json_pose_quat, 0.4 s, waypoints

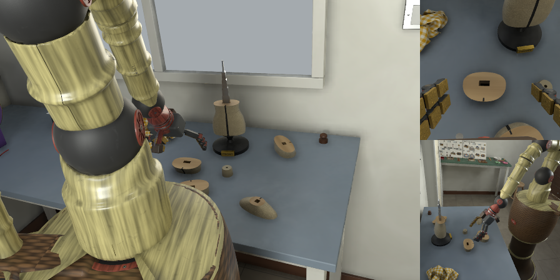R 576 47 108, 58 -8 -81, -14 -99 0, 127. Base. Camera -430 -268 692, 86 20 -48, 16 -98 -11
{"arm": {"position": [0.576, 0.047, 0.108], "rotation": [0.022, 0.949, -0.065, 0.308], "gripper": 0.127}, "base": [0.000, 0.000, 0.000]}

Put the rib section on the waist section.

{"arm": {"position": [0.563, 0.063, 0.082], "rotation": [0.031, 0.936, -0.079, 0.340]}}
